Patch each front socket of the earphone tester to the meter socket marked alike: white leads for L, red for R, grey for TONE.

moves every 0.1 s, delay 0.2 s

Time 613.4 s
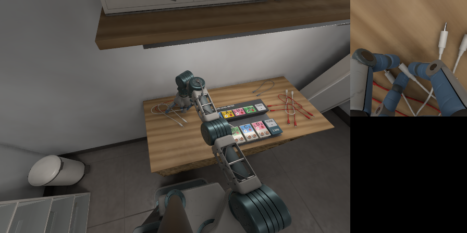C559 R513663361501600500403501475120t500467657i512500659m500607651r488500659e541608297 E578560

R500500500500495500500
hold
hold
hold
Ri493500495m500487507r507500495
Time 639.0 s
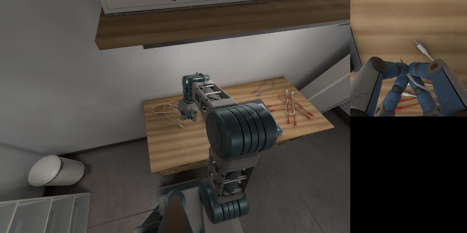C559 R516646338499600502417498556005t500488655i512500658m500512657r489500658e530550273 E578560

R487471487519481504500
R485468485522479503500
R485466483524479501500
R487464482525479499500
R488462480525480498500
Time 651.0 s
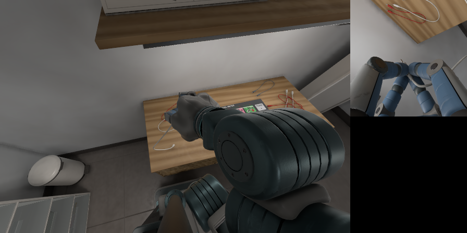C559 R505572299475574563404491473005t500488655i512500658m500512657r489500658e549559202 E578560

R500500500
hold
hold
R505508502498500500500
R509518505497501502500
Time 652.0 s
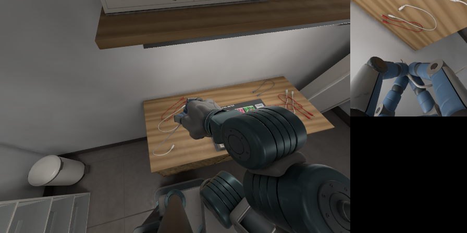C559 R512586304473577557404484477005t500488655i512500658m500512657r489500658e564557207 E578560

R524540512488504510500
R525540515487504510500
R526540516487504510500
R527539517486504510500
R528537518486505510500
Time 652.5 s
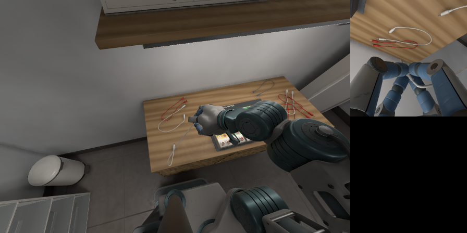C559 R524608310464583543407465489005t500488655i512500658m500512657r489500658e568545213 E578560

R530534521486505509500
R531531523487505508500
R534525526487505507500
R537517528488504507500
R538510530489504506500
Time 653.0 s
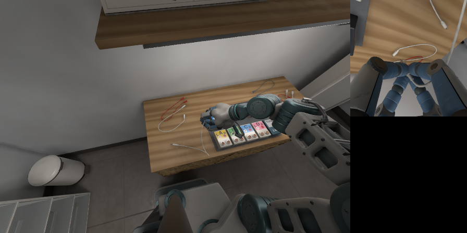C559 R539626320453585525414450508005t500488655i512500658m500512657r489500658e570542238 E578560

R539507531489504505500
R537508530491503504500
R534513527493503503500
R523520517496502502500
R511526508
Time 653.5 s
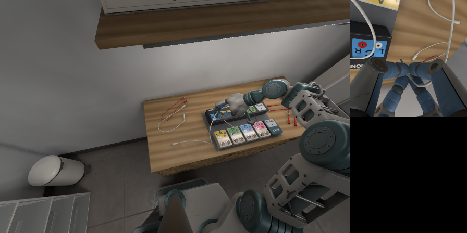C559 R559631335446584512420445523005t500488655i512500658m500512657r489500658e583554265 E578560

R503523503500500500500
R501518501
R500510500
hold
R500499500
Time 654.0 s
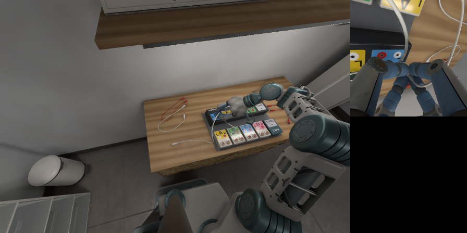C559 R563643338445583510421445525005t500488655i512500658m500512657r489500658e588563273 E578560

hold
hold
hold
R500501501
R499504502500500501500
R499505501
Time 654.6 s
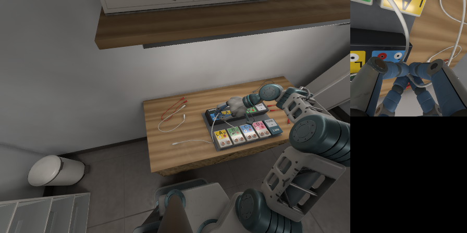C559 R563643339446583510420445525005t500488655i512500658m500512657r489500658e588562273 E578560

R500505500
R500504500
R500505500
R500505500
R500505500
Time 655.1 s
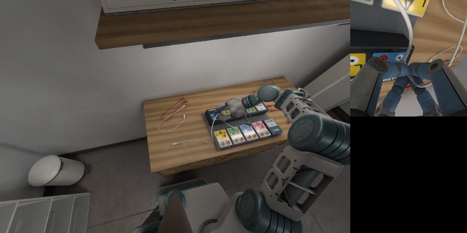C559 R563645339445583510421444525005t500488655i512500658m500512657r489500658e588564274 E578560

R500506500
R500507500
R499507500
R499508500
R499507501
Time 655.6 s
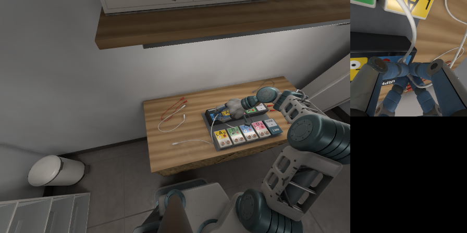C559 R564647339445583510421444525005t500488655i512500658m500512657r489500658e589564275 E578560

R499509501
R499511501
R499512501
hold
hold
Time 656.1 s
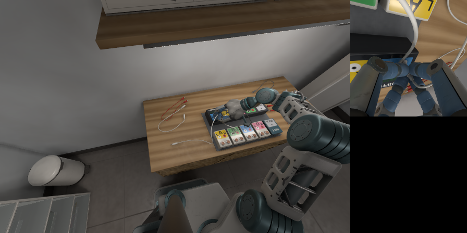C559 R564649339445583510421444525005t500488655i512500658m500512658r489500658e589565275 E578560

R499505501
R499503501
R499501500
R499500500
hold
hold
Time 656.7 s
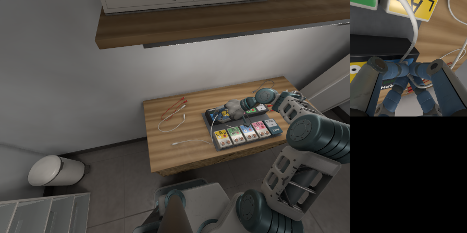C559 R563649339445583510421444525005t500488655i512500658m500512657r489500658e589565275 E578560

Rt500526482i456500461m500458463r543500462
Rt500517489i468500475m500470477r531500476
R499500501t500501498i493500492m500494493r506500493
Rt500490502i510500499m500510500r489500499
R499499500500500500500t500489503i512500500m500512501r487500500
Rt500489503i512500501m500513501r486500501
Ri507500501m500507501r493500501
Rt500499500i502500500m500502500r498500500
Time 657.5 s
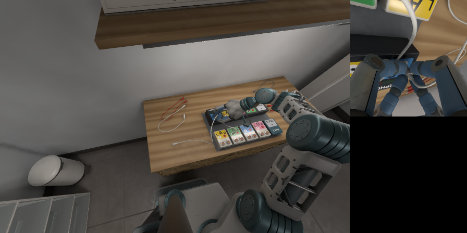C559 R563649339445583510421444525019t500480656i518500657m500518657r483500656e589565275 E578560

R501500500i499500500m500499500r501500500
Rt500501500
R500497500
R500489500
R500479500
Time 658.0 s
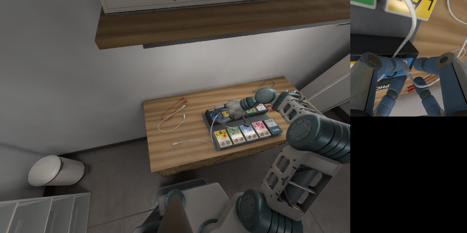C559 R563649339445583510421444526029t500476657i524500657m500524657r476500657e589565275 E578560

R500466500
R497460498498502500500
R483465490493510498500
R469477482487519497500
R460488477483526496500
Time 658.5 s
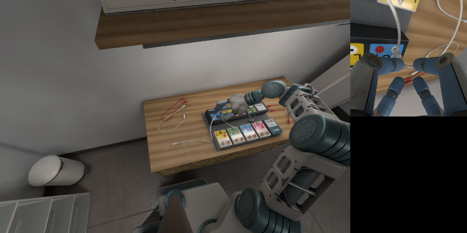C559 R563636339445583510421445527028t500476658i524500657m500524657r476500657e587562273 E578560

R462498478481530495500
R465504479481533494500
R466506480482534494500
R468507482483534494500
R471508483484535494500
